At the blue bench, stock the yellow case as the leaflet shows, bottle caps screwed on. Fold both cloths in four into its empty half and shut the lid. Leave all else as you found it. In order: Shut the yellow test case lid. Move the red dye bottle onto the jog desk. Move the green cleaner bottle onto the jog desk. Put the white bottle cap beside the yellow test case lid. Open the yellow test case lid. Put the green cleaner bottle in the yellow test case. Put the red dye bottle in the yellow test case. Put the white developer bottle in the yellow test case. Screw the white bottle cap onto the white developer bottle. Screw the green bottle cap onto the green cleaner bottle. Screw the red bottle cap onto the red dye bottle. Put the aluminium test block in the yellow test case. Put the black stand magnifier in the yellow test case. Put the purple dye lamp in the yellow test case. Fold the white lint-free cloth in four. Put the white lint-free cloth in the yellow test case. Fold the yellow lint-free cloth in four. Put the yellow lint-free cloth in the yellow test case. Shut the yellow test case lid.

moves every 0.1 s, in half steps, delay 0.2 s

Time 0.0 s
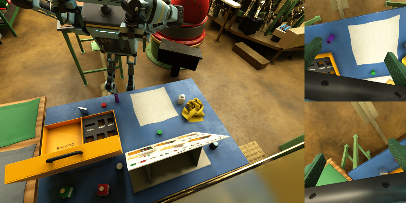C552 R389614475500600501599500489110e321588498 L481622430500600500599500489110e538594474

hold
R496500498497504501500
R491500496495510502500
R484500492491518505500
R478500490489524506500
R476500489489526506500e491506505
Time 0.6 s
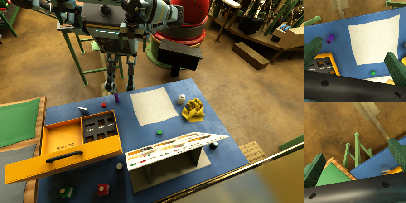C552 R386614474497600496598502479110e320588499 L481622430500600500599500489110e538594474

R476500489488526508500e491508500
R476500489486526507500
R476498489486524507500
R476498491486526507500
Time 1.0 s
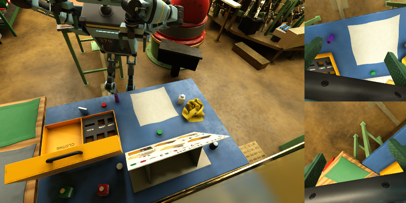C552 R381614472491599487592504460110e318589501 L481622430500600500599500489110e538594474

R476498491489526506500
R475500488489526506500
R475500488486526507500
R476498491486526507500
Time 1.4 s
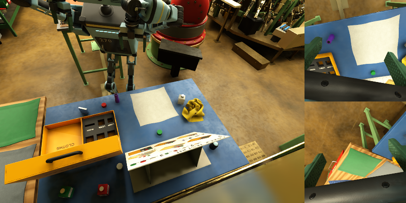C552 R375614469483596480581503442110e317588504 L481622430500600500599500489110e538594474

R476498491488526508500
R479498493489522506500
R483500494491516505500
R491500496495510502500
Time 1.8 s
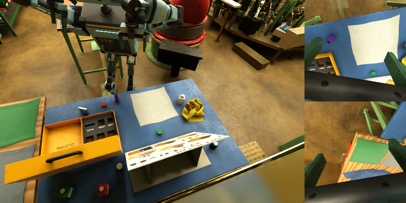C552 R371614468474593475570500428110e316587506 L481622430500600500599500489110e538594474

hold
hold
R500500500
B501501501
B502504504
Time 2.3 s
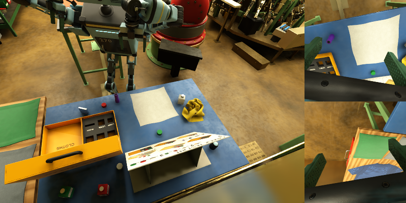C552 R370614467473593475567500426110e316587506 L481622430500600500599500489110e538594474

B504509507
B506513511
B508517515
B510521518
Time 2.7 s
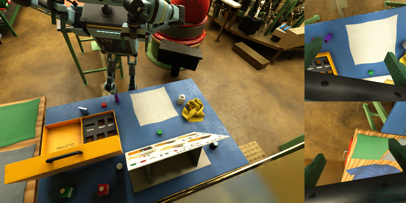C552 R374614464473593474569500428110e320587502 L486622430500600500600500491110e543594474

B511525521
B512528524
R503498499499500502500 B514531527
B515533528
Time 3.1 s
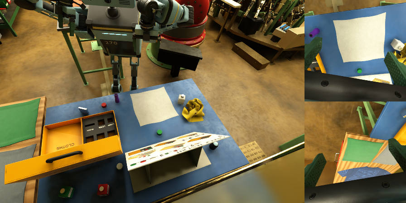C552 R390614455475593473573500432110e334587489 L504622427500600500600500497110e558594476

B516535530
B516536531
B516537532
R501500503 B517538532
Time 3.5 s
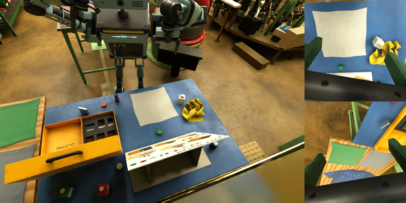C552 R414614442477593470579500439110e355587471 L530622426500600500600500506110e579594479

B517538532
B516537532
B516536531
B516534530
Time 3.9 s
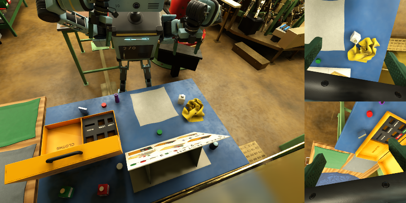C552 R445614431480593468586500448110e380587455 L562622427500600500598500517110e602594485

B514532528
B513530525
B512527522
B511523520
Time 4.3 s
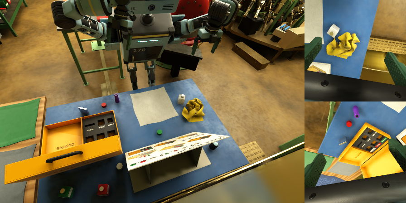C552 R469614425483593466590500456110e402587443 L585622431500600500597501525110e621594492

B509519517
B507516514
B505512510
B504507506
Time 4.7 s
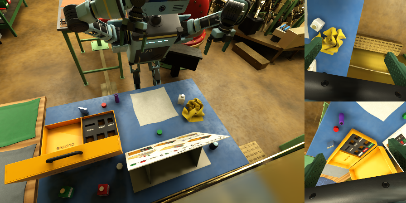C552 R483614422485593465592500460110e417587436 L599622434500600500595501530110e632594497

hold
hold
hold
hold
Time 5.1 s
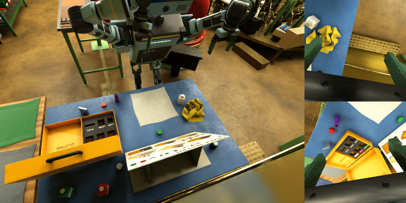C552 R484614422485593465592500461110e419587435 L600622434500600500595500531110e635594498

hold
hold
hold
hold
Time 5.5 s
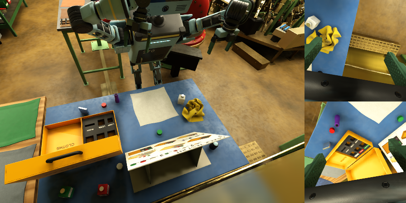C552 R484614422485593465592500461110e419587435 L601622434500600500595500531110e635594498

R500500500
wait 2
B500497500
B501492500
B501486500
B501481500
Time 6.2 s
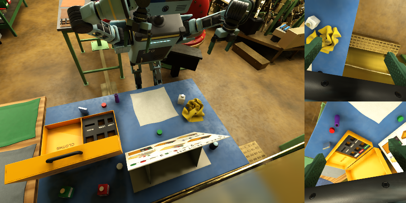C552 R484613422485593465592500461110e418587434 L600622434499600500595501531110e633594497

B502476500
B503471500
B503468500
B503467500
